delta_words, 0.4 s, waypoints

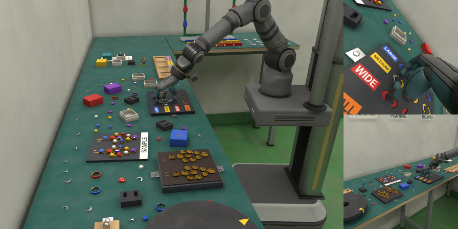R -27 494 1083, -1 100 0, -99 -1 -17, 11, tips 15 23 91, 15 55 92, 5 37 59. Base. Camera 504, 0 45 90, 100 0 0

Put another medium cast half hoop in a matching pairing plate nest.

R left 1 up 6 tipaway 0 open 1t500500500i500500500m500500503
